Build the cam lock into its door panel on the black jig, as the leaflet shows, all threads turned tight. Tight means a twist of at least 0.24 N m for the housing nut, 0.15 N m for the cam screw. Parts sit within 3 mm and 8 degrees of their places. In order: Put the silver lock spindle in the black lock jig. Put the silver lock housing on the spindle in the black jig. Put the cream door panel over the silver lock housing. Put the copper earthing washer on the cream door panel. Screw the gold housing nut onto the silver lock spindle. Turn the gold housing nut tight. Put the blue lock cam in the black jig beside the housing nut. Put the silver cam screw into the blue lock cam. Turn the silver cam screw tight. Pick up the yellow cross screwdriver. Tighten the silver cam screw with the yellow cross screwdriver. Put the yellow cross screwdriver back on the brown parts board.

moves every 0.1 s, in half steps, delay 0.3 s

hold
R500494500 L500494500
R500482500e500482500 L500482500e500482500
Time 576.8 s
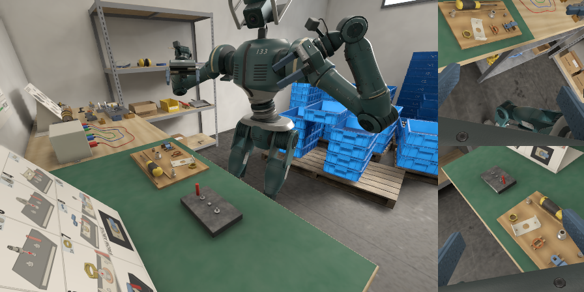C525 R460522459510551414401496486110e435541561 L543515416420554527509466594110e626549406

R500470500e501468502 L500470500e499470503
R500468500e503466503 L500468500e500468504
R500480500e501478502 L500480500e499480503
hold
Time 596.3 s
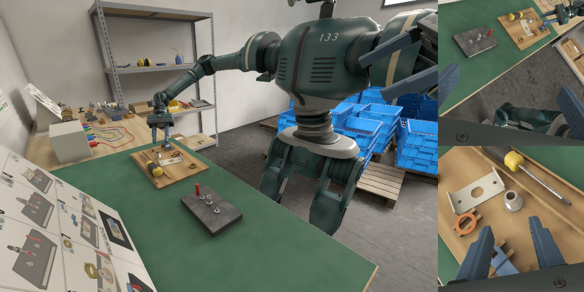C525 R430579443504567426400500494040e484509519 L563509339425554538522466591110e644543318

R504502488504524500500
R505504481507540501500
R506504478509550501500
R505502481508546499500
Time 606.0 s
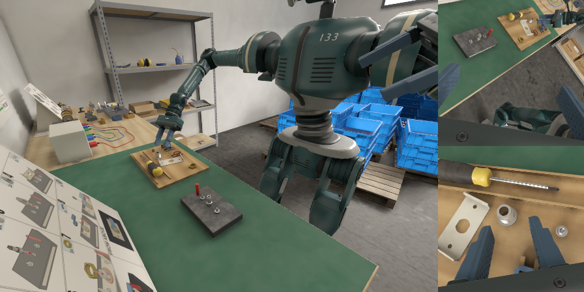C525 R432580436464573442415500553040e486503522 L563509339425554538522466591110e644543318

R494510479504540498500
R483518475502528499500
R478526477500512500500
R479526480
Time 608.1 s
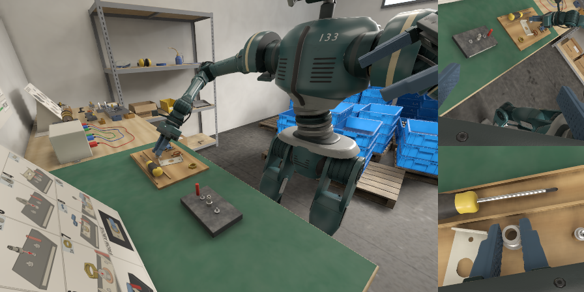C525 R429584428449575457435500576021e482516516 L563509339425554538522466591110e644543318

R558476420499442498500
R568488407499432498500e478526468
R570490407500430500500
R571490408500430500500
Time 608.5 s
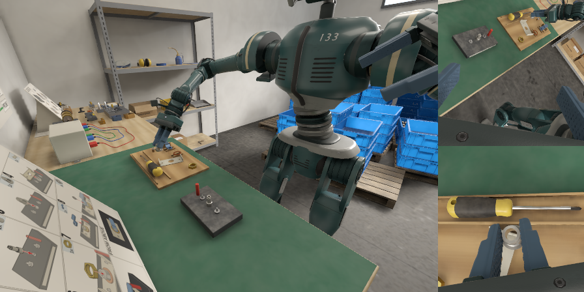C525 R435574419460575447420500560021e482513516 L563509339425554538522466591110e644543318

R574494411500428500500
R570494413500428500500
R571496415500430500500
R572498417500430500500
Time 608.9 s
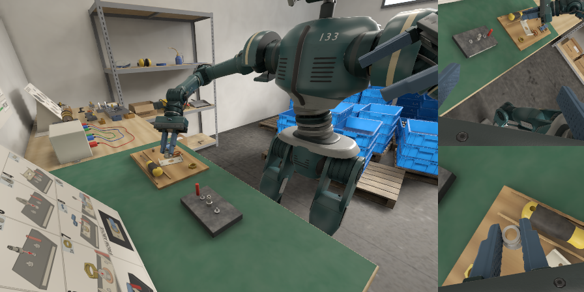C525 R450572400491575435401500514021e477520508 L563509339425554538522466591110e644543318

R570500417500430500500
R567502421500432500500
R567504421500432500500
R567504421500430500500
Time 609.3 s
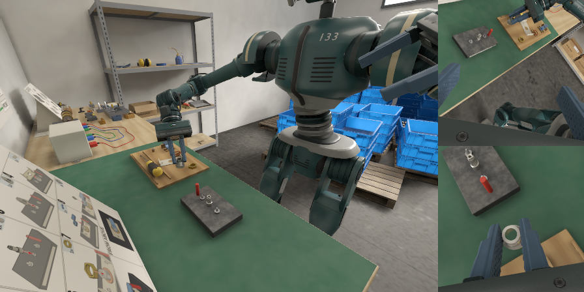C525 R467572379528575440409500458021e470532484 L563509339425554538522466591110e644543318

R564504424500432500500
R558504431500438500500
R551506440500444500500
R533514460500462500500
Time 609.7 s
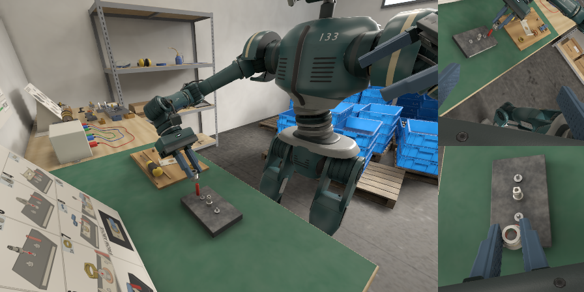C525 R481573362554575461441500419021e469536456 L563509339425554538522466592110e644543318

R516520481498484501500
R502516495498496501500
hold
hold
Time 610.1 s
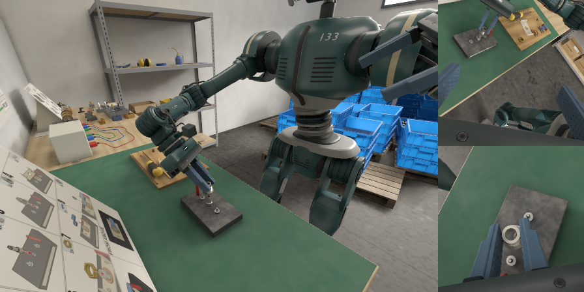C525 R488576353563575478466500406021e473535437 L563509339425554538522466591110e644543318

R500500500
hold
R499502498500502500500
R500504494
R500508496500502500500
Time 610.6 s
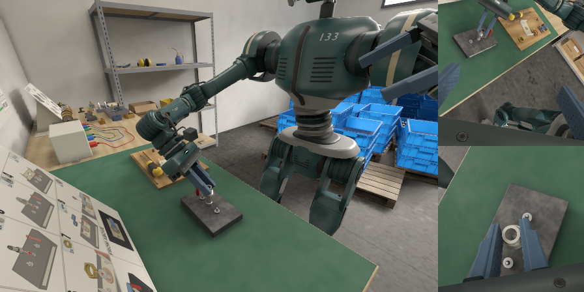C525 R488577353563575478467499406021e473535437 L563509339425554538522466591110e644543318

R501514497
R500516500
R500514500
R500512500
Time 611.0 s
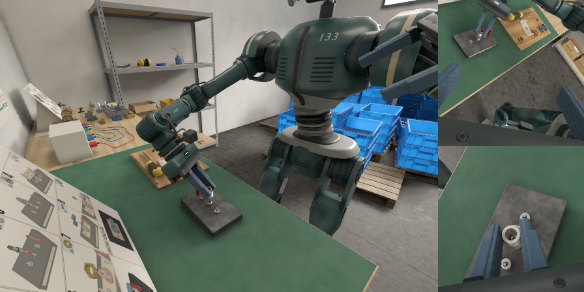C525 R488578352562575477466500406021e474536437 L563509339425554538522466591110e644543318

R501510502
R500506500
R500504500
R501504497
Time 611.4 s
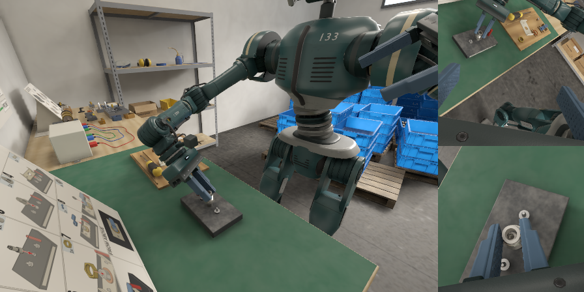C525 R488581352562575477465500406021e474536436 L563509339425554538522466591110e644543318

R502504499
R500506500
R500510500
R500516500
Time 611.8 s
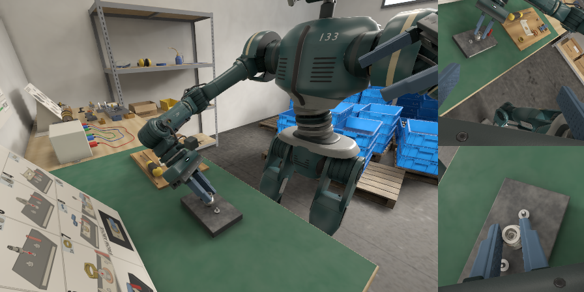C525 R488582352562575477465500406021e474537436 L563509339425554538522466591110e644543318

R500514500
R500512500
R500510500
hold
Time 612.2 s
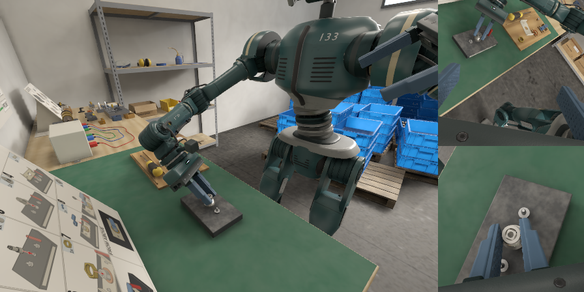C525 R488584352562575477466500406021e475538436 L563509339425554538522466591110e644543318

hold
R500506500
hold
R500506500502500499512
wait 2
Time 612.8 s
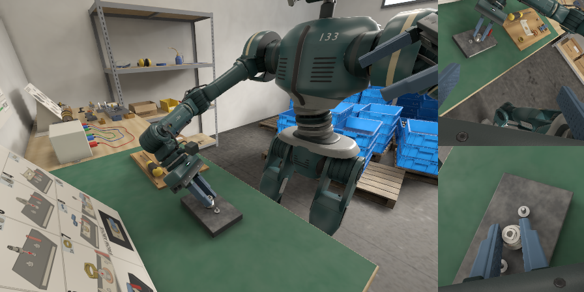C525 R488585352562575477466499406021e475538436 L563509339425554538522466591110e644543318

R500498500
R500496500
R500482500
R498466501499504503527
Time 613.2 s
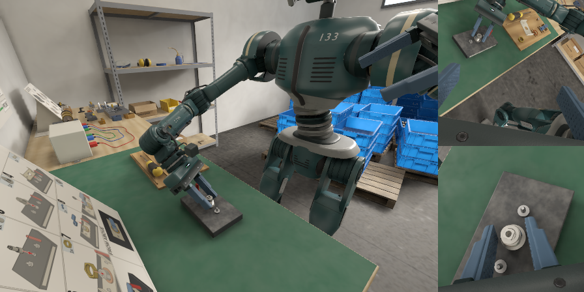C525 R489586352563575477466500406033e475538436 L563509339425554538522466591110e644543318

R492450512499518503500
R484446528502536504500
R475464549502560504500
R467484563502578504500
